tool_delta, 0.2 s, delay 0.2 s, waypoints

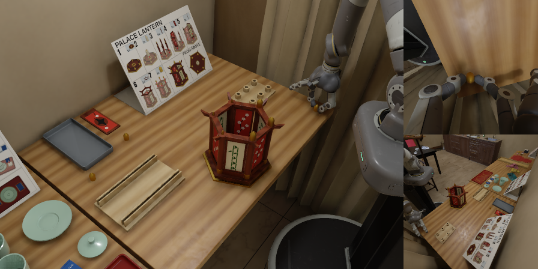R 477 940 1155, -3 100 4, -52 -5 85, 18, tips 0 -23 176, 30 124 157, 0 18 179, -30 124 157. Base. Camera 969, 1 69 72, 100 -2 0

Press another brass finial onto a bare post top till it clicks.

R500500500500500500482t500524488i500490508m500464481r500490508 B500500500
